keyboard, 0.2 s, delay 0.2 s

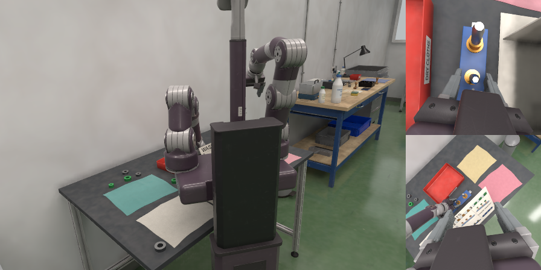R 212 294 1360, -11 84 53, 98 1 20, 94. L 26 718 1423, 39 86 34, 66 0 -75, 53. Base. Camera 761, -1 34 94, 100 4 0

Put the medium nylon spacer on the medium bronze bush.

L> r28
